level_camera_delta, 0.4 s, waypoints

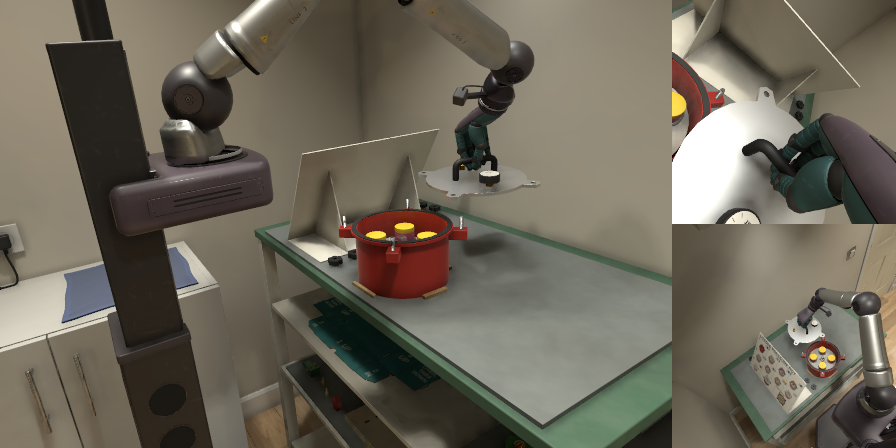R 286 238 1003, 12 99 3, -41 2 91, 0, tips 17 43 122, 22 54 124, 3 48 123, -13 50 121, -27 49 109. Base. Camera 471, -3 33 94, 100 8 0

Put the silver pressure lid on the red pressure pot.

R427492464501432501500t503534480i497476488m502493496r501494497l501500500 B500500500
